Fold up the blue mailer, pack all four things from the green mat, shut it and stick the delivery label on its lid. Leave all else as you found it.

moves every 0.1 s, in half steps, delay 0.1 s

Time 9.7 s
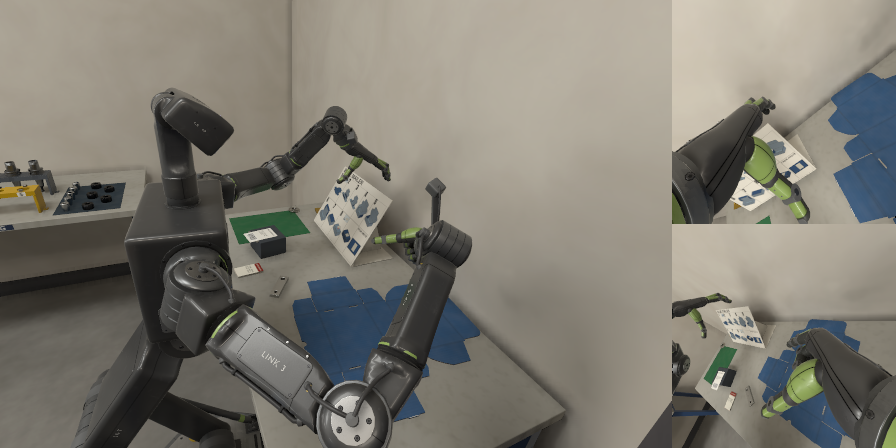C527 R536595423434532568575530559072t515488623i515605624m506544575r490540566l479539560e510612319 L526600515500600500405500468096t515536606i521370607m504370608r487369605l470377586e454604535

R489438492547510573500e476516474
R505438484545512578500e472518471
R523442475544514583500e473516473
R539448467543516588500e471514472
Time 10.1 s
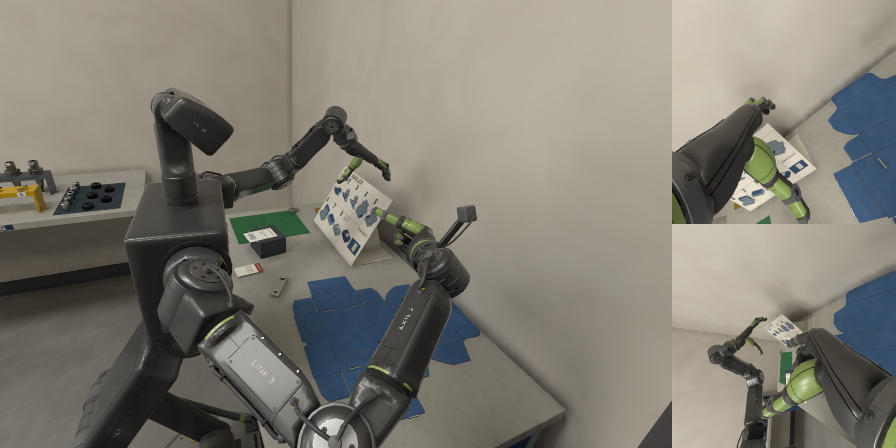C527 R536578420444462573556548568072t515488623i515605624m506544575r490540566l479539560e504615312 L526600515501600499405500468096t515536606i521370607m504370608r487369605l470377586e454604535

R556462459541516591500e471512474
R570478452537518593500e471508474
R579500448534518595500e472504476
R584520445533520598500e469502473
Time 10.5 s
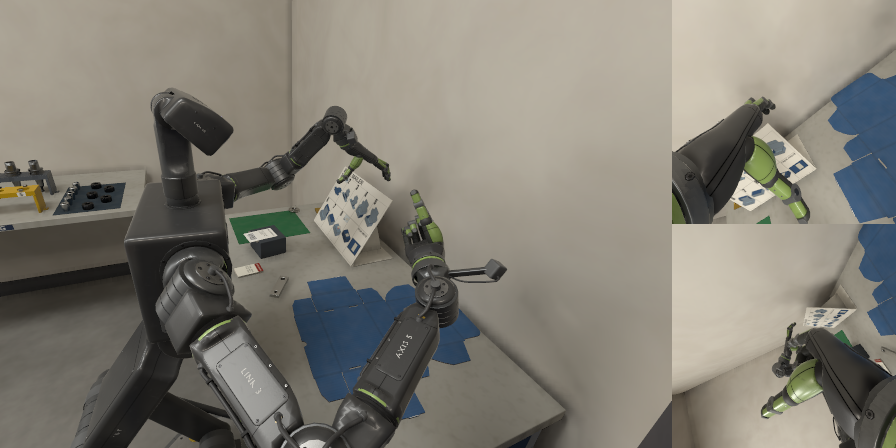C527 R550572411488423563531557576072t515488623i515605624m506544575r490540566l479539560e497617306 L526600515500600499405500468096t515536606i521370607m504370608r487369605l470377586e454604535

R583544443531520599500e471500477
R579566443528520598500e470498475
R568586444526522598500e474494479
R554604447524522598500
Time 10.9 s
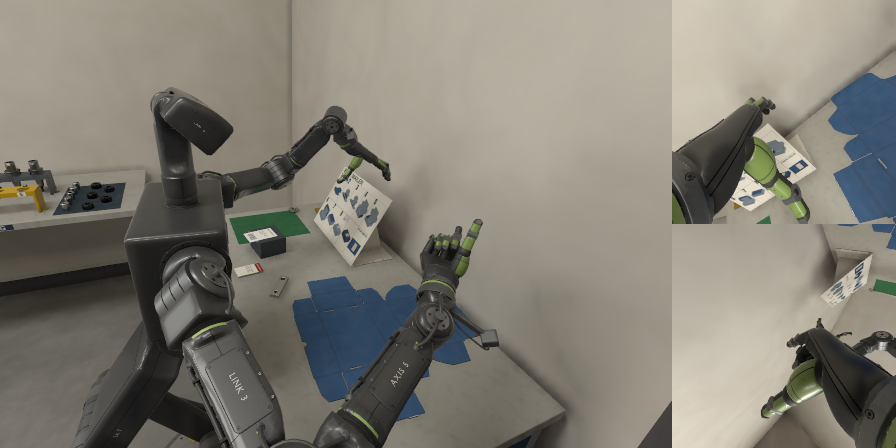C527 R571583397554427542502550586072t515488623i515605624m506544575r490540566l479539560e491616301 L526600515500600500405500468096t515536606i521370607m504370608r487369605l470377586e454604535

R537618448521520597500
R518628451518520596500
R498632456516520595500e479484484
R479630461512520592500e479488486
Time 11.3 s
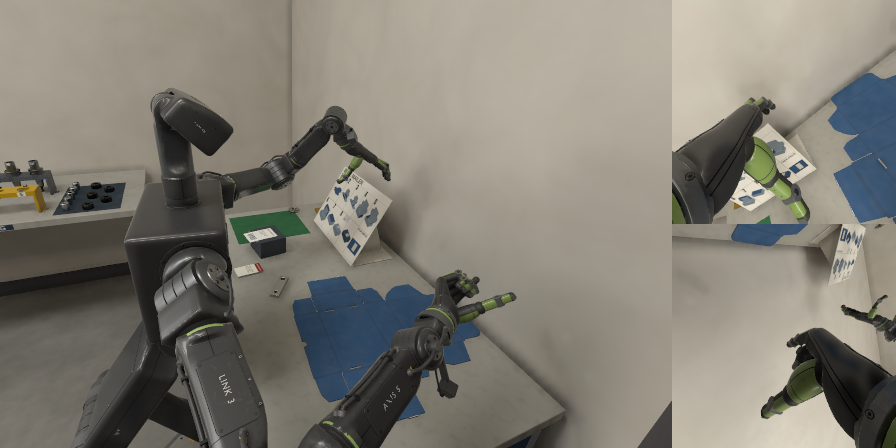C527 R580612386595478522485531594072t515488623i515605624m506544575r490540566l479539560e485613297 L526600515500600500405500468096t515536606i521370607m504370608r487369605l470377586e454604535

R459626467510520589500
R443618470508518583500
R431608474508518579500
R421594476507516577500
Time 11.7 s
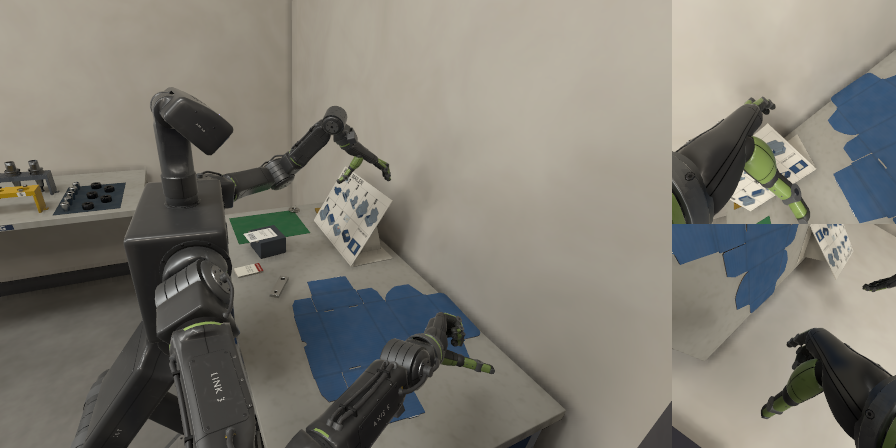C527 R571642378591539510484513598072t515488623i515605624m506544575r490540566l479539560e481609294 L526600515500600500405500468096t515536606i521370607m504370608r487369605l470377586e454604535

R414582480505514573500
R413568483502512568500
R413554487500512563500
R416542488499510556500
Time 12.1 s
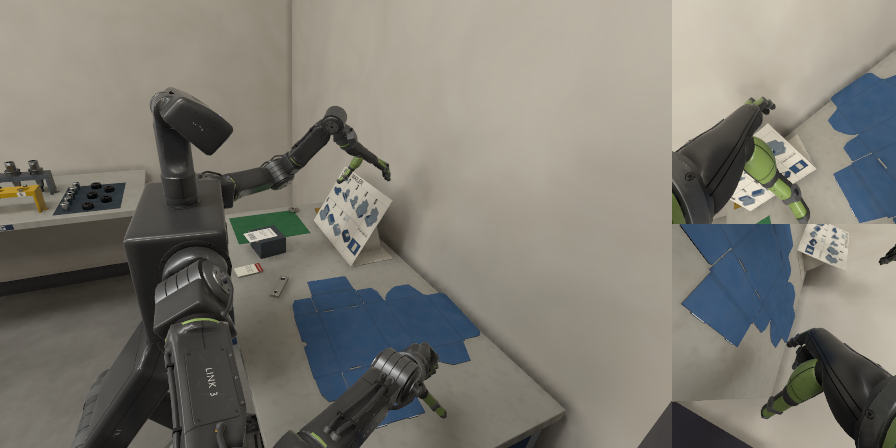C527 R550662373555583503491502600072t515488623i515605624m506544575r490540566l479539560e479605293 L526600515500600500405500468096t515536606i521370607m504370608r487369605l470377586e454604535

R420532491501508551500
R428524493500508545500
R437516493499506538500
R446510495498504532500
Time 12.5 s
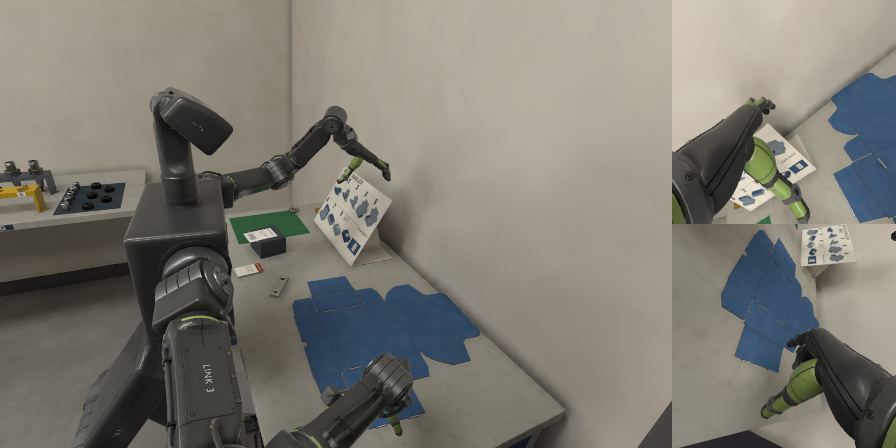C527 R535668372528596501496500600072t515488623i515605624m506544575r490540566l479539560e477602292 L526600515500600500405500468096t515536606i521370607m504370608r487369605l470377586e454604535

R454506498500504527500
R463502498499504521500
R474500497500502513500
R486498498499500507500
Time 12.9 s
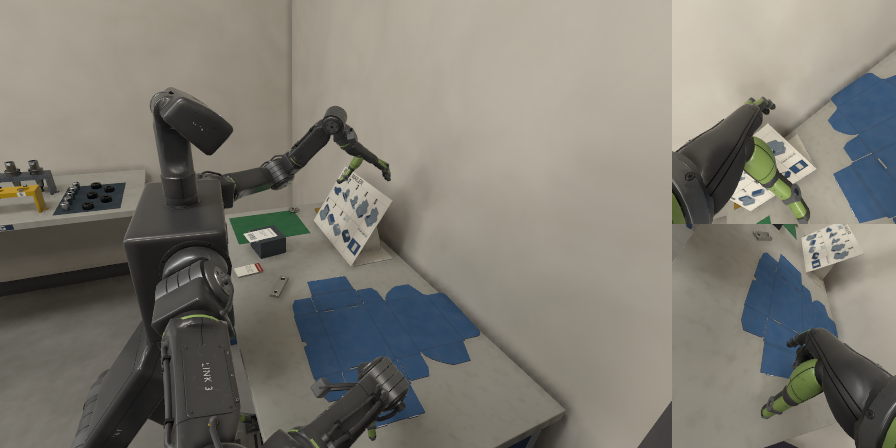C527 R525670371510600500499500600072t515488623i515605624m506544575r490540566l479539560e477601292 L526600515500600500405500468096t515536606i521370607m504370608r487369605l470377586e454604535

hold
hold
hold
hold
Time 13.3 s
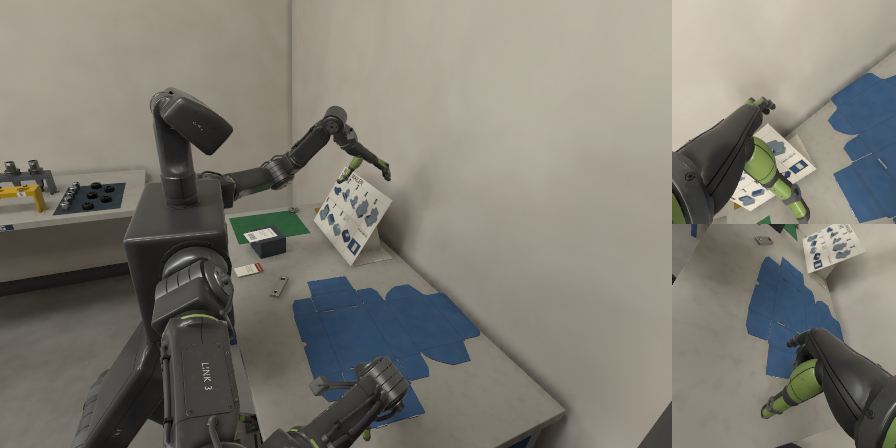C527 R524670371507600500498500600072t515488623i515605624m506544575r490540566l479539560e477601292 L526600515500600500405500468096t515536606i521370607m504370608r487369605l470377586e454604535

hold
hold
R496496502
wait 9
R488500517503496501500t500509502i500485502 L496524478500514500500e485504510
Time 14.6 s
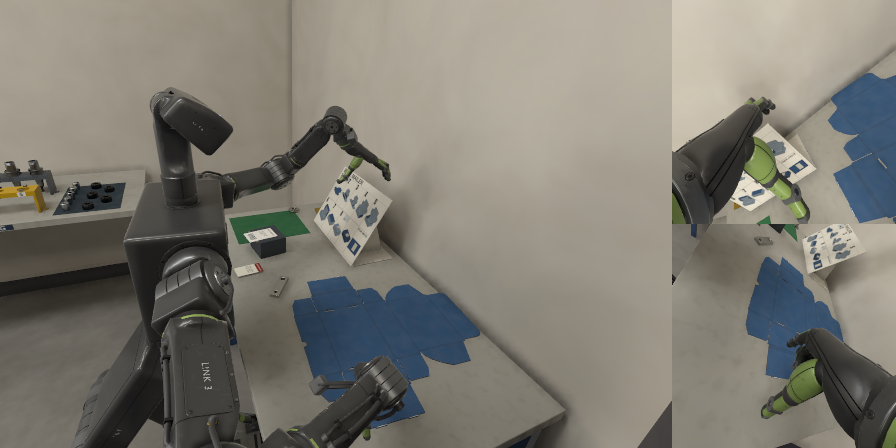C527 R524670371507600500498500600072t515488623i515605624m506544575r490540566l479539560e477601292 L526600515500600500405500468096t515536606i521370607m504370608r487369605l470377586e454604535

R479500535504490504500t500512501i500483498 L492550457500530500500e478520511
R475500544504488504500t500512501i500485496 L490560449500536500500e481534507
R477500543504488503500t500509498i501487485 L492558448500536500500e487536502
R477504543504488504500t500510492i501490485 L491562446499536503500e487536502
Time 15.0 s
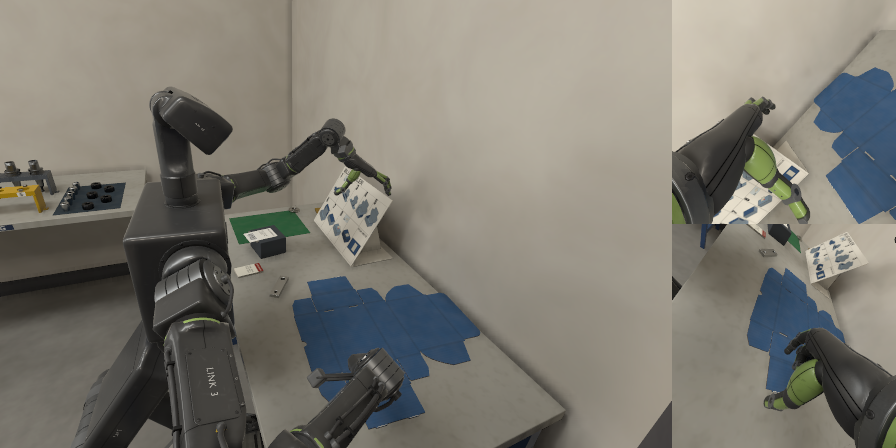C527 R519670379505600503491497600047t515502624i515584619m506544575r490540566l479539560e480608294 L525613504500600500400500492096t515536606i521370607m504370608r487369605l470377586e450610537

R476500541504488504500t500512485i500497493 L491556446498536501500e490536498
R474502542504488504500t500511485i500499496 L491558446500534500500
R477504543505488502500t501509498i501494497m500500499r500500499l500500499 L491560446500534500500
R476508541505488502500t500498502i500498497r500499500l501500500 L491560446500536500500
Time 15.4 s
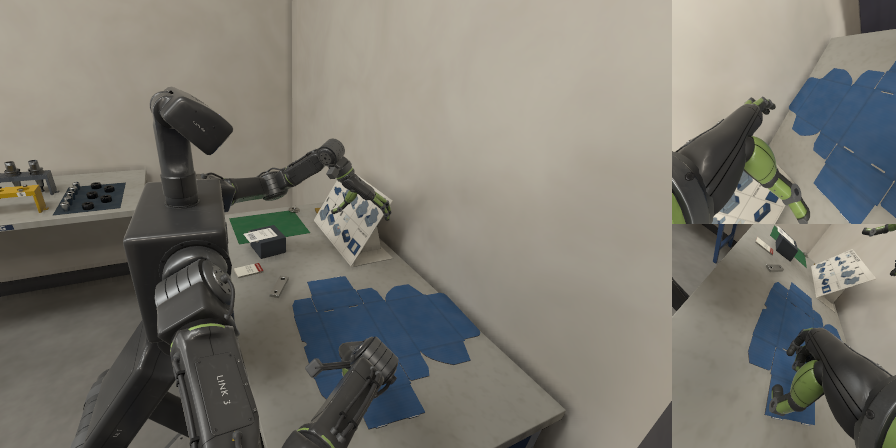C527 R515671389501600507482493598030t516516610i516577608m506544574r490540566l478539560e484617297 L524625493499600501402499518096t515536606i521370607m504370608r487369605l470377586e449618536

R477514538504488504500t500500498i500499499r500499500 L492560448498536501500e500544487
R481524534504488504500t500500493i500503500r500500501 L492558448498536501500e503546483
R486532527504488504500 L492558448500534500500
R489540514504490503500i500501500m500500501 L491558446500534500500
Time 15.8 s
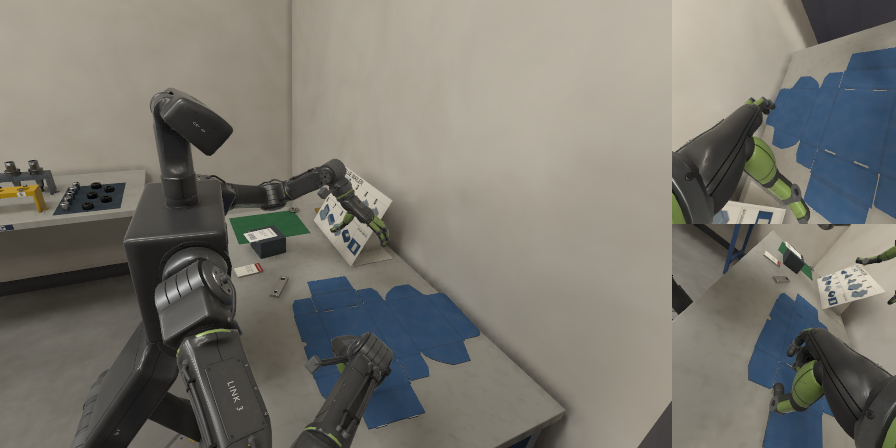C527 R511676396497599510473489596029t516516607i516577607m506544574r490540566l479539560e487625302 L522639481499600501410499544096t515536606i521370607m504370608r487369605l470377586e449627533

R494544505504492503500 L489560447500536500500
R498546501503494501500 L489560447500536500500
R497544499t500499500 L492558448500534500500
R497526499 L492558448501534502500
